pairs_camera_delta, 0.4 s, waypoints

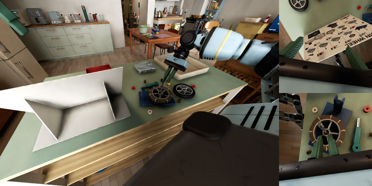R 151 -75 519, -41 85 32, -65 -52 55, 15. L -348 -166 236, 7 51 86, 97 16 -18, 110. Base. Camera 430, 0 -73 -68

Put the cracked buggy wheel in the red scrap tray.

R: position x=+0 y=+57 z=+55 rotation rx=+0.1 ry=+0.0 rz=+0.1 | L: position x=+0 y=+0 z=+0
